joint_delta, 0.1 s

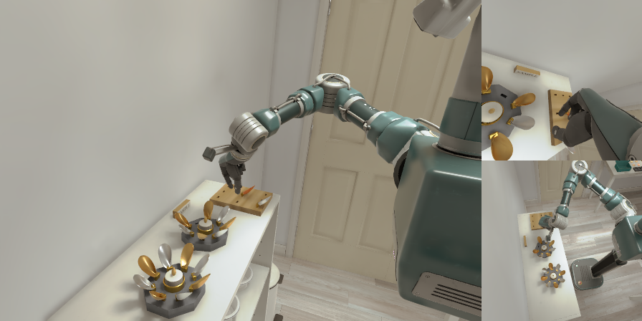R joints 111 44 -114 117 67 -96 100, 505 -193 113, -15 -18 -97, 83 -56 -2, 11, tips 16 28 124, 16 65 125, 6 43 74, -10 41 65, -22 40 59. Torso joints 848. Camera 192 500 490, 37 -86 -36, -91 -41 6

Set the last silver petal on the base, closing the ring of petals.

R492520496475555421658499t500500500i501499500m500500500r500499501l501499501
